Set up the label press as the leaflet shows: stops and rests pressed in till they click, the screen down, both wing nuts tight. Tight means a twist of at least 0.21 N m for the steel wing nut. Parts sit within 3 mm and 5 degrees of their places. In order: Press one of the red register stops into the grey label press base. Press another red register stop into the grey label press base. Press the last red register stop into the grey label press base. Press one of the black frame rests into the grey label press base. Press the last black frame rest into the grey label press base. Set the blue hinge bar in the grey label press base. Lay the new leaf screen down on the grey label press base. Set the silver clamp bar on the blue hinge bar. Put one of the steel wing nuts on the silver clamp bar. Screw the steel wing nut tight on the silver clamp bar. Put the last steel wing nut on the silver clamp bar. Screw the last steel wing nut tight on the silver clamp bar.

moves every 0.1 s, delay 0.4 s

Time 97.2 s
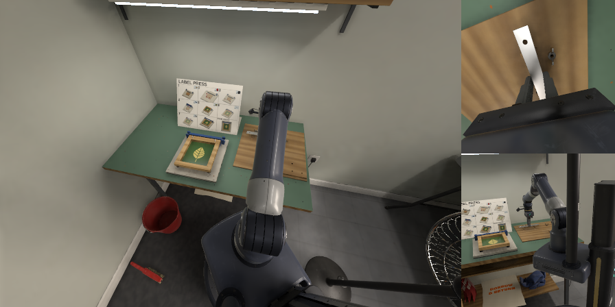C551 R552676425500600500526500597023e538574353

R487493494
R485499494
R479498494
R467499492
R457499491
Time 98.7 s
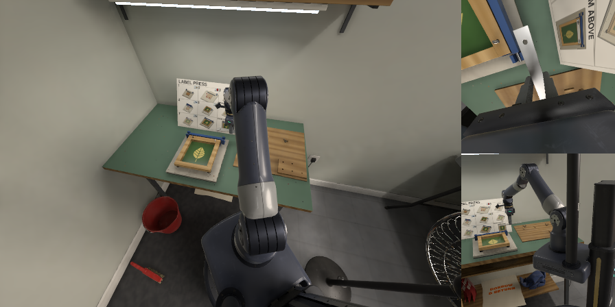C551 R501662416501600500524500597023e510560343

R458502493
R467505494
R479505496
R489504497
R495502499
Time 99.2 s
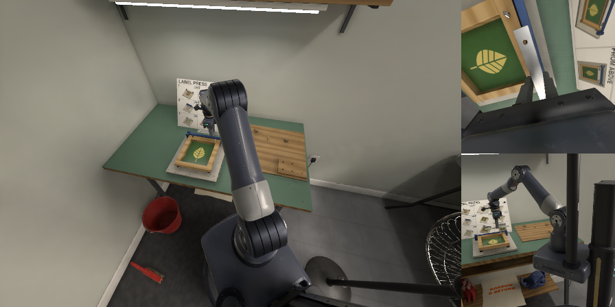C551 R473662413501600500523500597023e497563342

R498501500
hold
hold
R501499499
hold
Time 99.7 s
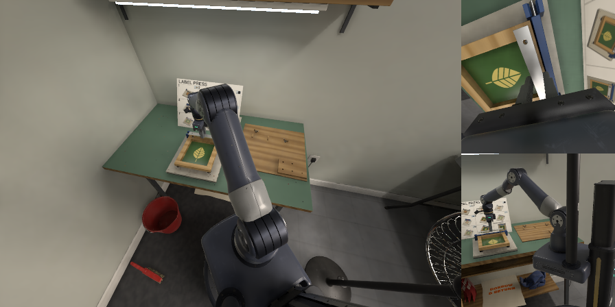C551 R464665411501600500523500597023e493566342

hold
hold
hold
R501499500
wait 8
R501500499
R502502498
R502504498499500500500
R501504499
R500505499
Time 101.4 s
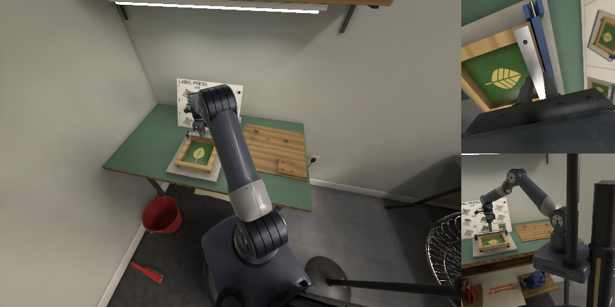C551 R464665411500600500523500597023e493566343

R500505499
R501505499
R501505500
R501505500
R501504500
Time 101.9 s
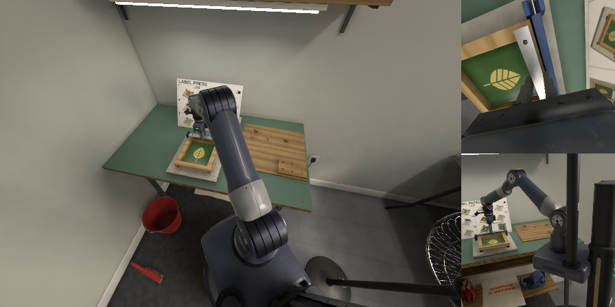C551 R464668411501600499523501597023e493567343

R501503499
hold
R500500499
hold
hold
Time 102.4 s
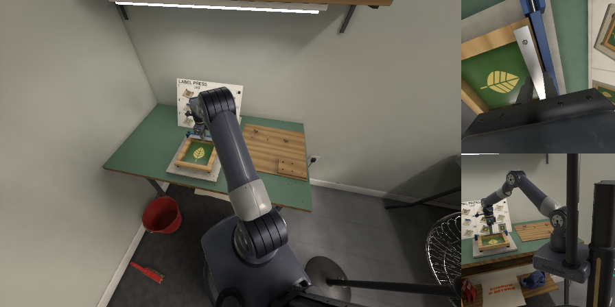C551 R465671411500600499523501597023e493569344

R501499499500500500515
R501499499500500500510
hold
hold
R501496500
R501490500
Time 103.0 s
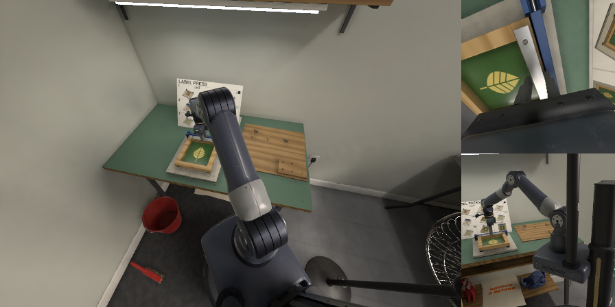C551 R465671411501600499523501597036e493569344

R502485500
R505483500501501500500
R513485501500506500500
R523490503500513500500
R534495505500520500500
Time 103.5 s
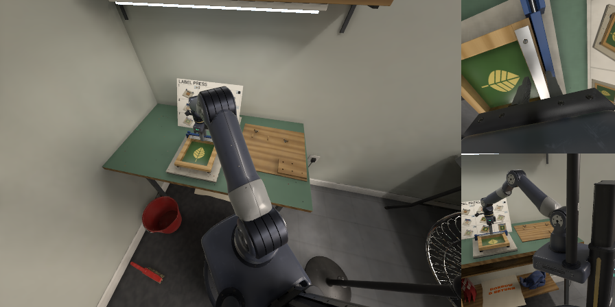C551 R465668411501600499523501597033e493567343

R545498506500527500500
R551499507500532500500
R553499508500534500500
R553499508500533499500
R553499508500533499500
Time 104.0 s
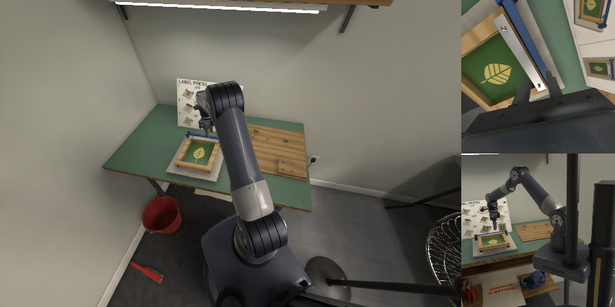C551 R479663413500600500551500586033e501563343

R553499507500533500500
R553499508501534500500
R552499509501534499504
R552499510500534499500
R550499511500533500500
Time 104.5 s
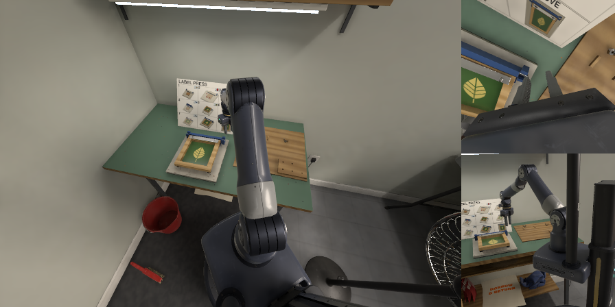C551 R508663417500600499592500539033e515561345

R546500513500532500500
R537499516501528500507
R525500518501521500500
R516499518500515500500
R510499515500509500500
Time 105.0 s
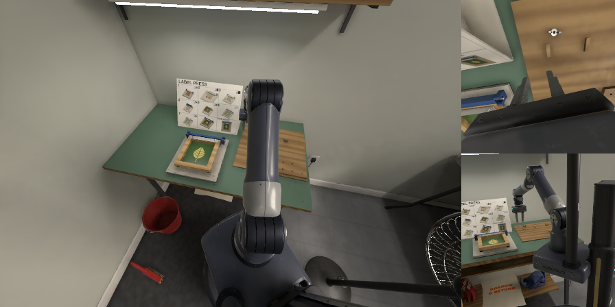C551 R535663423500600499597500477037e529565348

R507502512501505500500
R505508510
R505516508500500500505
R505524508
R504524506500500500497
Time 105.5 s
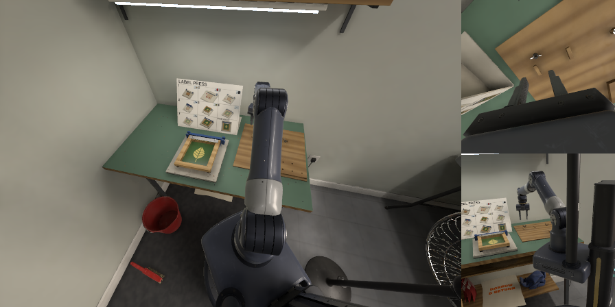C551 R544663432500600500588500452044e533574353

R502517504
R501509502
R501505500
hold
hold
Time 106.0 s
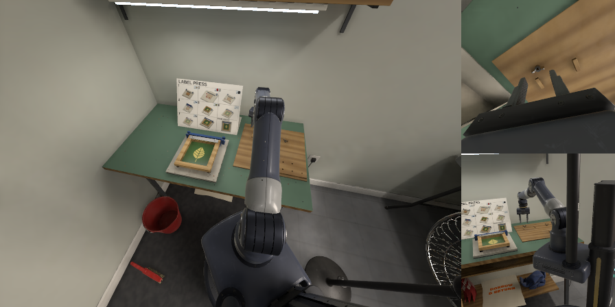C551 R546674436500600499588500452046e535585358

R500499499
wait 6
R501505500501498500500
R502510500501496500500
R502512500500497500500
R501510500
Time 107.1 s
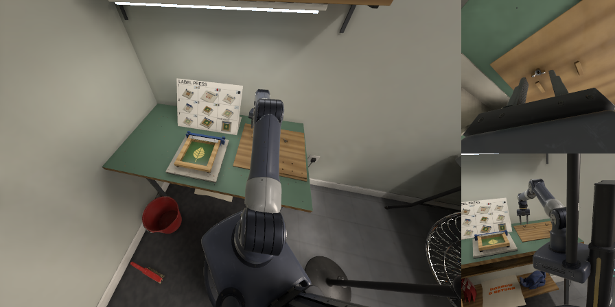C551 R547676436500600500588500452046e535586359

R500506499
hold
hold
R500499499500499500460
R500499499500499500460
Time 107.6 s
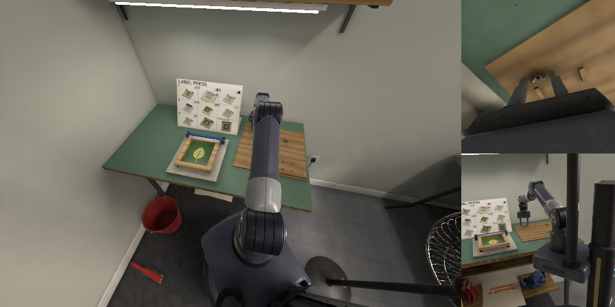C551 R547681437500600500590500455046e535589360

R500499499500500500460
R500499499500501500465
hold
hold
hold
hold
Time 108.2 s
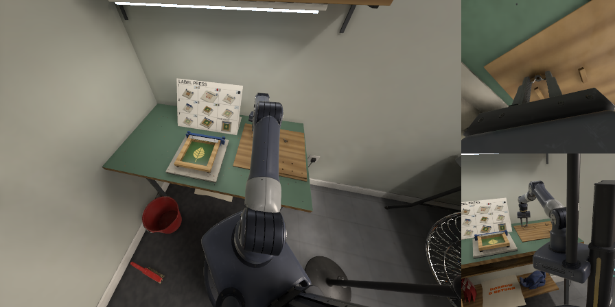C551 R547681437500600500590500456031e535589360

R500492499
R500483499500499500500
R499473497
R498465495500498500500
R496458492500494500500
R493457488500490500500
R491468483500485500500
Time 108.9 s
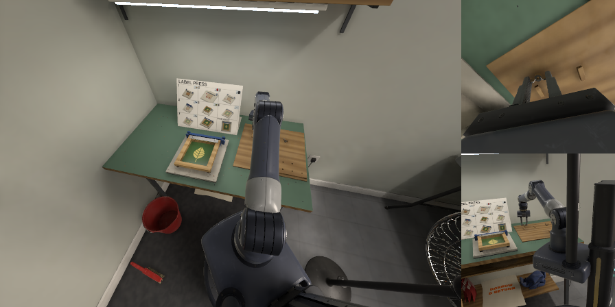C551 R547677437500600500590500456031e535585358

R490481481500482500500
R492492485500485500500
R494497490500490500500
R493499491500489500500
R489498488500484500500
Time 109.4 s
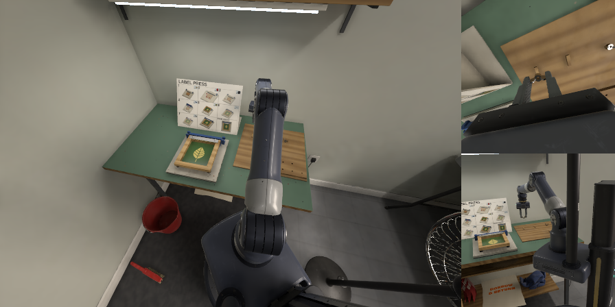C551 R544658431500600500596500473031e533570351

R481499484500476500500
R473499482500468500500
R464499481500461500500
R457499481500456500500
R452499483500453500500
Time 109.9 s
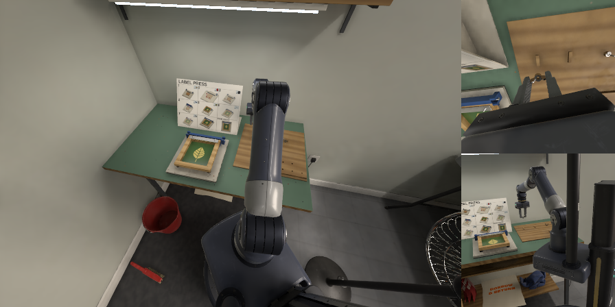C551 R538657425500600500600500501031e529563347

R451499485500454500500
R451500486500455500500
R451499486500457500500
R452499486500469501500
R453500486500482501500
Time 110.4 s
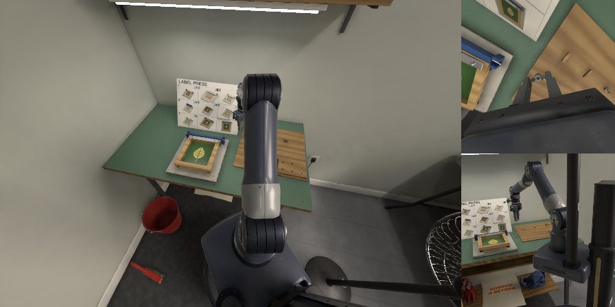C551 R516657416500600500570500572031e518557341

R459502487500492500500
R467505490
R480506494
R489504497500500501500
R496502498
